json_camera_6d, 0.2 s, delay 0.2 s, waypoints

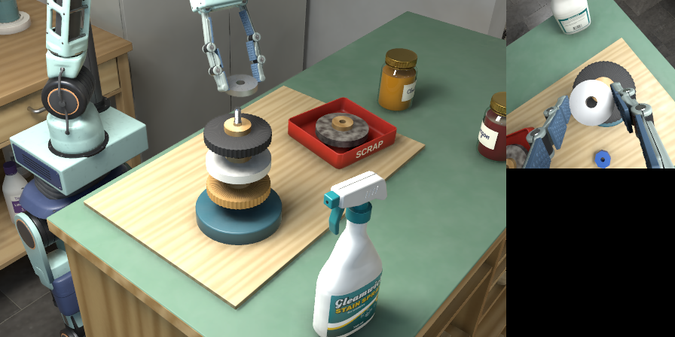R -24 -165 1119, 23 96 17, -88 28 -39, 58. Base. Camera 842, 0 -80 -59
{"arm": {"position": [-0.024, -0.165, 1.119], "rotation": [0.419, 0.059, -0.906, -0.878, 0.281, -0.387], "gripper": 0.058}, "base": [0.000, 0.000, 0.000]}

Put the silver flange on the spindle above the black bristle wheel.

{"arm": {"position": [-0.029, -0.135, 1.105], "rotation": [0.389, 0.056, -0.920, -0.895, 0.262, -0.362], "gripper": 0.053}, "base": [0.000, 0.000, 0.000]}
